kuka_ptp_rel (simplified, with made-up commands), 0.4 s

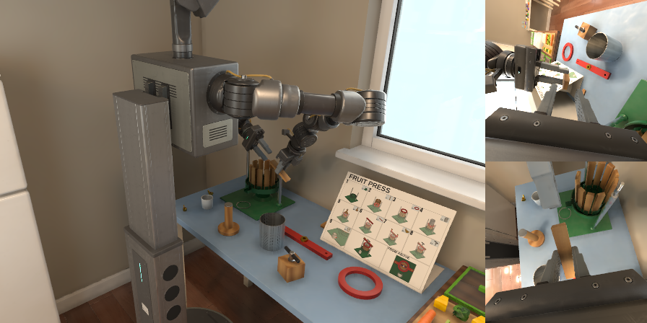R joints 85 41 -114 122 -37 -9 -109, 410 -125 1036, 0 52 -86, 100 0 0, 23. L joints 64 31 -95 115 -24 -8 153, 409 -41 1077, 0 -86 -52, 0 52 -86, 35. Torso joints 925. Base. Camera -642 -1034 1667, 62 67 -40, 74 -68 1

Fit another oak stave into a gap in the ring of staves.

R: PTP_REL {A1 0.01, A2 -0.02, A3 0.00, A4 0.05, A5 -0.01, A6 -0.06, A7 0.05}
R: GRIP(0.3)
L: PTP_REL {A1 -2.41, A2 -4.48, A3 -0.01, A4 -4.26, A5 1.11, A6 -0.87, A7 -1.74}
